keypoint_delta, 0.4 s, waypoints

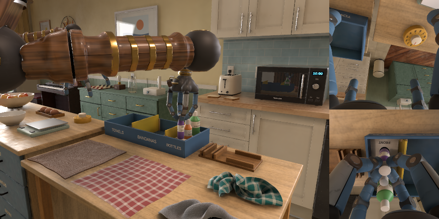R 74 268 1024, -7 99 -10, -13 9 99, 18, tips 0 -18 179, 20 0 179, 0 20 179, -18 1 178. L -412 168 1272, 10 97 24, -92 18 -36, 195, tips 0 110 179, 110 0 179, 0 -110 179, -110 0 179. Base. Camera 437, 0 23 97, 100 0 0

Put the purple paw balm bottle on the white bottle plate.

R500510499499501516503498486t501512494i481500489m502482490r517500490 L500500500 B500500500
